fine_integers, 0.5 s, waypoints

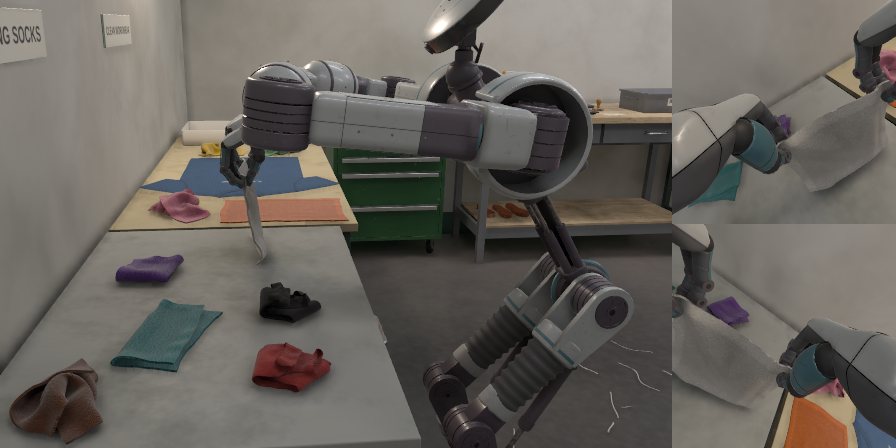R 620 -421 1024, -1 0 -100, 100 5 -1, 0, tips 22 50 151, 30 71 154, 6 69 153. L 620 -216 1025, -1 -10 -100, -100 7 0, 0, tips 22 -50 151, 29 -70 154, 6 -68 152. Base. Camera 586 1332 1394, -12 -95 -30, -99 12 1
62038,-42104,102374,-21546,-22765,79,0,2201,5035,15143,3013,7052,15373,569,6947,15292,62049,-21558,102521,20954,-22372,999,0,2157,-5016,15143,2944,-6970,15378,573,-6757,15245,0,0,0

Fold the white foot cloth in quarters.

66953,-42068,100147,-21556,-22767,71,0,2320,5822,14913,2953,6330,15124,579,6790,15216,66939,-21514,100244,20946,-22370,1019,0,2288,-5862,14855,2972,-6283,15153,574,-6725,15230,-6,1,-2
